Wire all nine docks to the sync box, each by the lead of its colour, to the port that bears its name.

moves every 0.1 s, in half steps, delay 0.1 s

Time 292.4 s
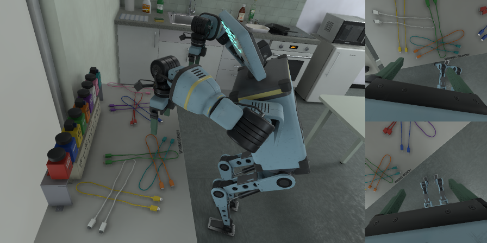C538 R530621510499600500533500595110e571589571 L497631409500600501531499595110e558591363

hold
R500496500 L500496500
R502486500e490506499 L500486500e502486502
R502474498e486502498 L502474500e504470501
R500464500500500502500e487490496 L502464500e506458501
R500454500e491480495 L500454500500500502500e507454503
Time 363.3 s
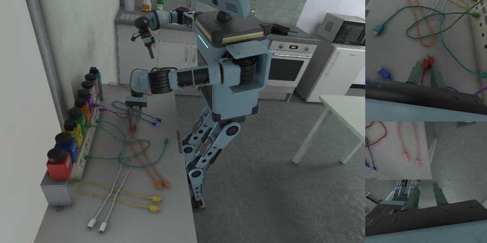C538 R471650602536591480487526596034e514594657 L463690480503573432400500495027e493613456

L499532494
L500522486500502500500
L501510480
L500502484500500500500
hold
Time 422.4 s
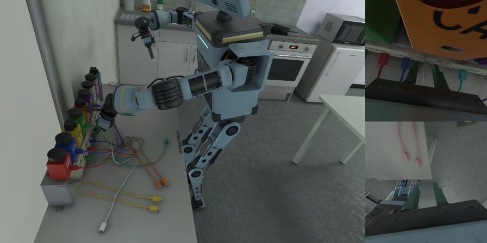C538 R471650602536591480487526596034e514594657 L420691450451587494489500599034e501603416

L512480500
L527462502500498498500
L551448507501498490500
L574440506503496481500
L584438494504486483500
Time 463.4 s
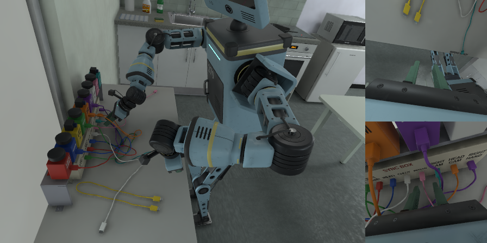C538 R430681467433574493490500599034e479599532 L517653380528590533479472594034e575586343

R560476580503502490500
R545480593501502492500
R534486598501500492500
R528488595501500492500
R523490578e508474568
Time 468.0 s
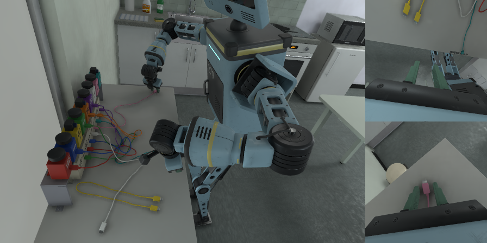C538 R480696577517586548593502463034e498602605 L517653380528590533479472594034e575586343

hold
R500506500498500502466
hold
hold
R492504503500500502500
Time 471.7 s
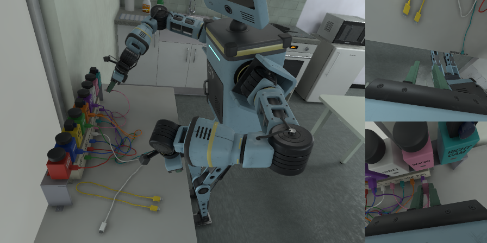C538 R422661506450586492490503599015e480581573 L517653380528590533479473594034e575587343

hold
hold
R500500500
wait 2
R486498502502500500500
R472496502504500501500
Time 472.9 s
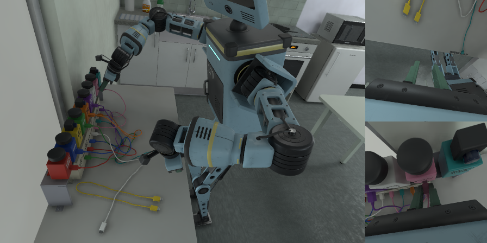C538 R413660506449586496490499599015e479582568 L517653380528590533479472594034e575587343

R471502496
R475502497501500504500
R473502498
hold
hold
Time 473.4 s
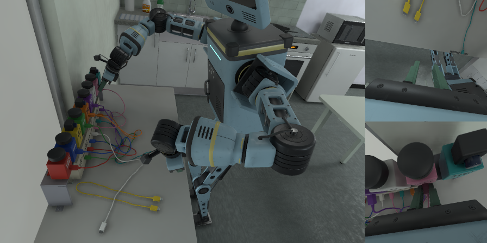C538 R411660506450586496490499599015e478583567 L518653381528590533479472594034e575587343

hold
hold
R471502496
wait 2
R473502496
R484502498497500507500
R496500499499500504500e503492504
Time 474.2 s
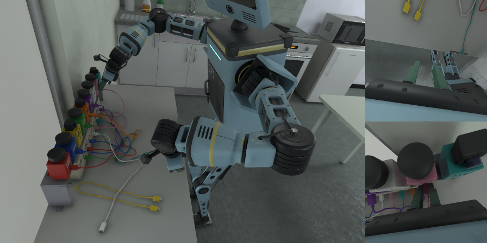C538 R411660506450587496490499599015e478583567 L518653381528590533479472594034e575587343

R498500500e502492502
Re502498500
R498500498498500502500
hold
R498500498500500500519
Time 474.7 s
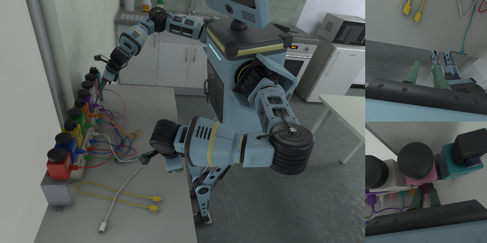C538 R411660506449586495490499599015e479582567 L517653380528590533479472594034e575586343

hold
hold
hold
R502498502
R512482502
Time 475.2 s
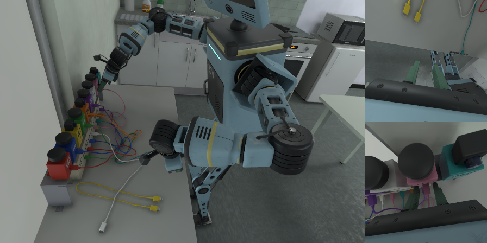C538 R411660506449586495490499599034e479582567 L517653380528590533479472594034e575586343

R529466504500500498500
R562468509502500486500
R592480511504502471500
R606488509503508467500
R609498501502518469500e505478509
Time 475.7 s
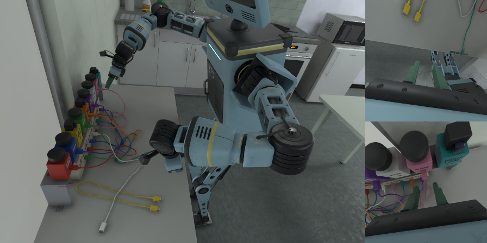C538 R424654508458591497491499600034e481576573 L517653380528590533479472594034e575586343

R597512486501534480500
R583524474503548490500
R572526468501556496500
R566528466502558500500
R564528467502558502500
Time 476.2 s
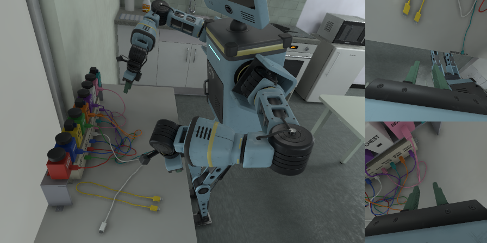C538 R449657503474596508525499597034e480574567 L517653380528590533479472594034e575587343

R564530467500558502500
R564530467500558502500e495516436
R564528467502556502500
R564526465502556502500
R566532464502558502500
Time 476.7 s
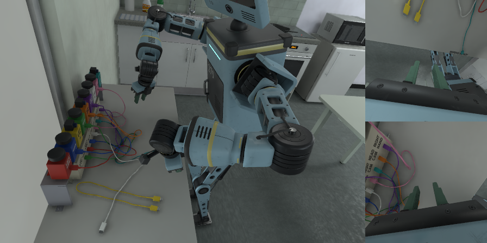C538 R465664494479596520568500573034e478578550 L517653380528590533479472594034e575586343

R564528465502558502500
R566526464502558502500
R566528464504556499500
R566528464504556499500
R565524462502558502500
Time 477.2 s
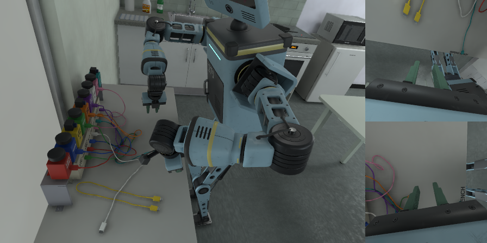C538 R484673483494595532598499522034e478588534 L517653380528590533479472594034e575586343

R565522462502558502500e512526458
R565524462502556500500e512526460
R565526462502556500500
R565528460502556500500
R563528463502554500500
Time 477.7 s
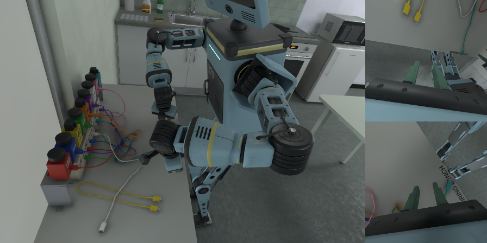C538 R501679473509594533596500473034e482596523 L517653380528590533479472594034e575586343

R554526468502546498500
R541522474502536498500
R526514484500522500500
R515508492500512500500
R507504495500506500500
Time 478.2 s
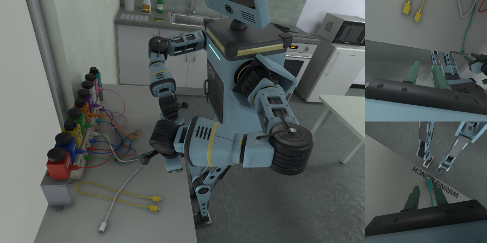C538 R515686464524593527576500435034e485604517 L517653380528590533479472594034e575586343

hold
hold
hold
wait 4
R504520501500504502500
R508538503501506504500
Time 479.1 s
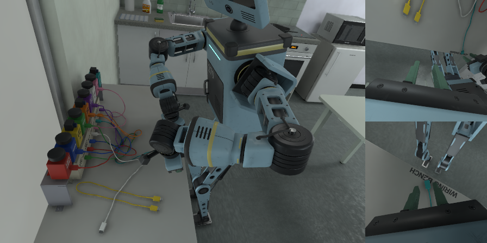C538 R516687464524593526574500433034e485604517 L517653380528590533479472594034e575586343

R508542503501504504500
R504536499500504502500
R500530500
R500524500
R500514500
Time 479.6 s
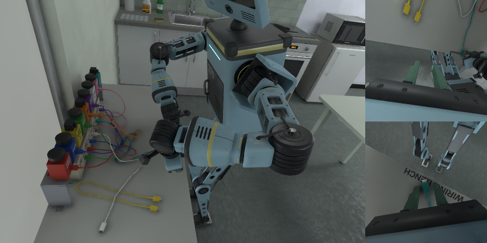C538 R517696464523594526571502430034e487610516 L517653380528590533479472594034e575586343

hold
R500506500500500500466
hold
hold
hold
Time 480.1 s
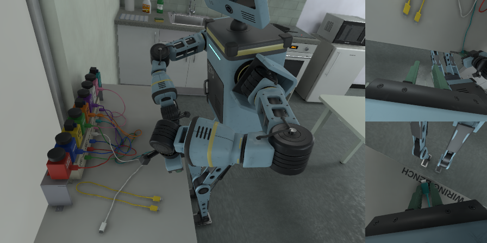C538 R518698463524594525571501430016e487611515 L517653380528590533479472594034e575586343

hold
hold
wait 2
R497478505
R495452507502498502500
R482434515500486502500
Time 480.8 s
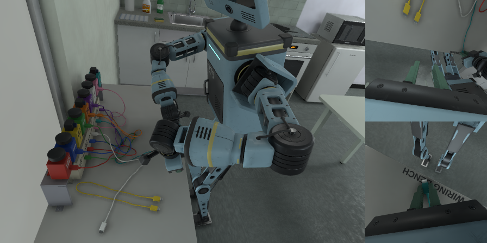C538 R517696464523594526571501430015e487610516 L517653380528590533479472594034e575586343

R465432527500472500500
R447448540500458498500
R432470550500446498500
R427480555500442500500
R427482555500442502500
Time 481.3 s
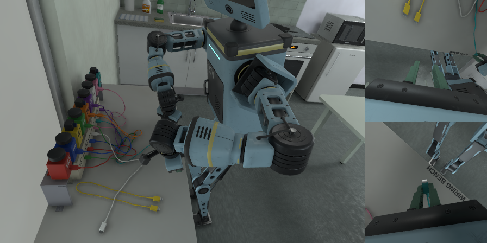C538 R506682473514594531589501455015e482598523 L517653380528590533479472594034e575586343

R429482553500442500500
R428482551500442500500
R428482551500442500500e490462544
R428482551500442500500e491460548
R428482551500442500500
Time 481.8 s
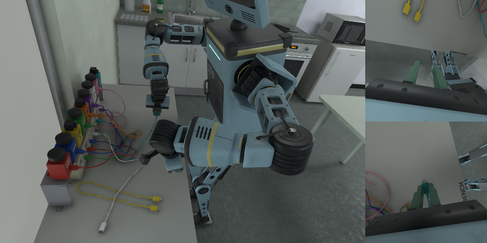C538 R487676488495594534600502509015e478588536 L517653380528590533479472594034e575586343

R428482549500442500500
R428480549500442500500
R430482548500442500500
R430482548500442500500
R428480547500442500500
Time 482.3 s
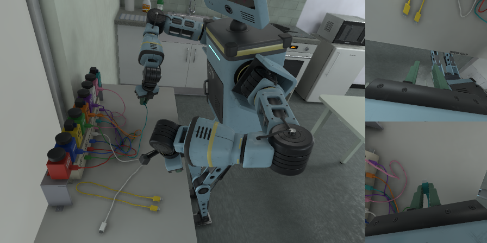C538 R467671502478594527580502560015e477580553 L517653380528590533479472594034e575587343

R430482546500442500500e512474571
R432482546498442500500e516488581
R432480546498442500500e520504586
R432482546500442500500e523504579
R430480544500440500500e525508573
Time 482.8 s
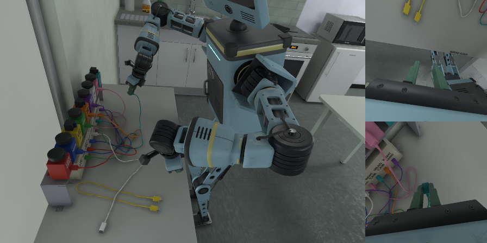C538 R448666515467594511536502593015e481576574 L517653380528590533479472594034e575587343

R429484542500442500500e521518566
R424486531500456502500
R420490517500470502500
R426494503
R439500495500496500500
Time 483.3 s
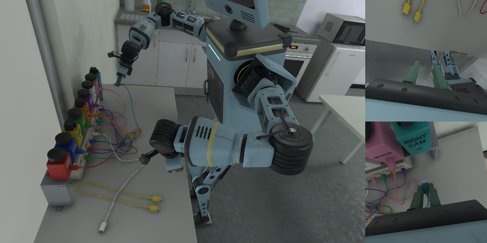C538 R427661525465594496492502600015e485579586 L517653381528590533479472594034e575587343

R457500494
R475498495
R490500499
R496500499
hold
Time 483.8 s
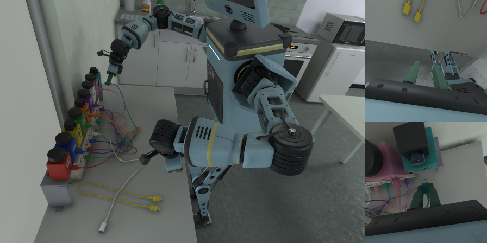C538 R417661524466594495490502600015e483581581 L517653380528590533479472594034e575587343

hold
hold
R490496503502498502500
R479494507503498504500
R474496504503500504500
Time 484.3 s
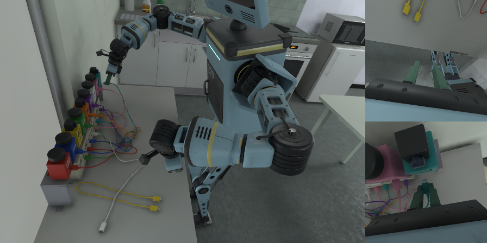C538 R415661525465594496490501599015e482582580 L517653380528590533479472594034e575587343

R476498501
R480498499
R480500499500498502500
R475502495499498504500
R469502494499500506500
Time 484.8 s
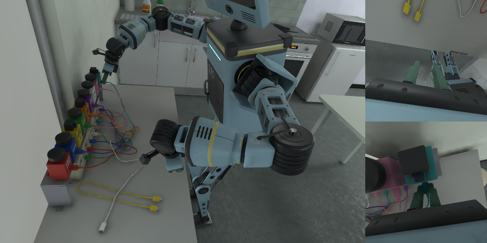C538 R411660525464593497489500599015e481583578 L518653381528590533479472594034e575587343

R475502495
R473502496
hold
R471502496
hold
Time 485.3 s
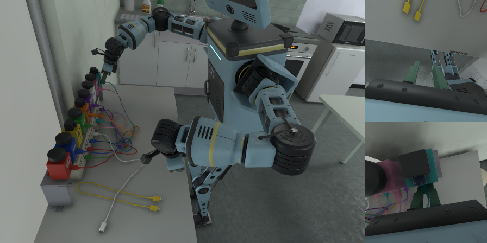C538 R410660525464593497490499599015e481583576 L518653381528590533479472594034e575587343

hold
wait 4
R483502496
R493500497499500504500
R496500499
hold
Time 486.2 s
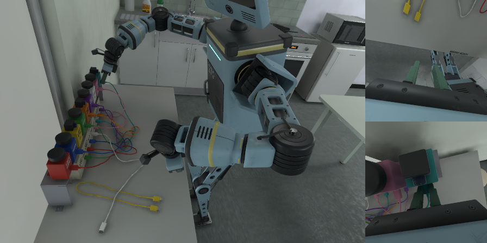C538 R410660525464593497490499599015e481583577 L518653380528590533479472594034e575587343

R495500497
hold
R495500497498500502519
hold
hold
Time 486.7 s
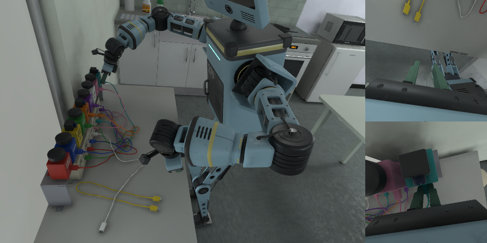C538 R410660525464593497490499599015e481583577 L517653380528590533479472594034e575587343

hold
R504498501
R513484504
R529468506501500496500
R564466507502500484500e514466524
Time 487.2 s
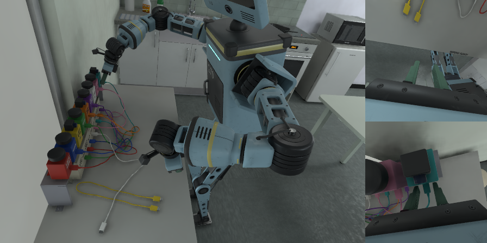C538 R410659525463593497490500599034e482582579 L517653380528590533479472594034e575587343

R597476512504500469500e516468530
R610484521503500465500e519478538
R611490527503500465500e522488543
R606490537500500472500e530492554
R598496551495500477500e543498573
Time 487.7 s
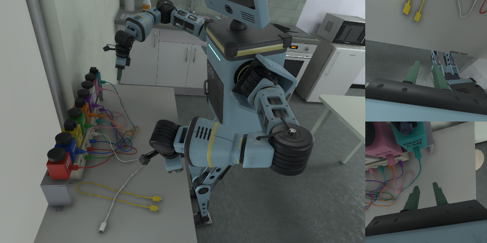C538 R435652529486599499490500599034e487575588 L517653380528590533479472594034e575587343

R583498569490498475500
R568496583488498473500
R565496586488498473500
R568496583488498473500
R572496579488496475500
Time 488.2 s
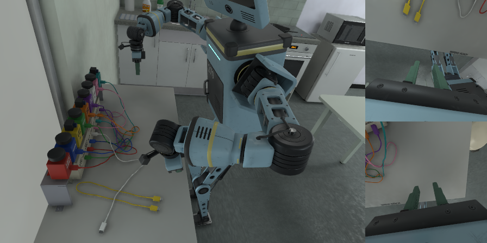C538 R457651548509599490489511599034e502578609 L517653381528590533479472594034e575586343

R574496578489496477500
R575496576491496477500e574522554
R571496573491496479500e571518544
R557496557492496483500
R540496541494496489500
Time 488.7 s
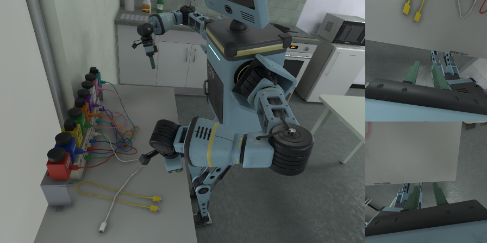C538 R478650569530593480489524597034e522585625 L517653381528590533479472594034e575587343

R519500522499498492500
R505500505
hold
hold
hold
